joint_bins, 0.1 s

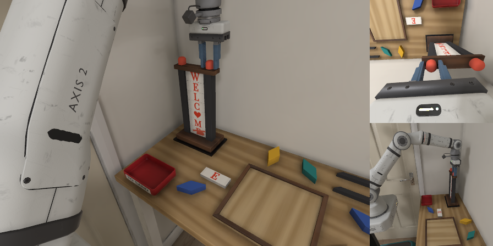R joints -10 37 67 0 76 -167, 689 115 326, 0 0 -100, 5 100 0, 34. Torso joints 536. Base. Camera 113 -180 526, 68 49 -54, 54 -84 -8

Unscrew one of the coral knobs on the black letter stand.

128 128 127 128 128 173 80 128 128 128 128
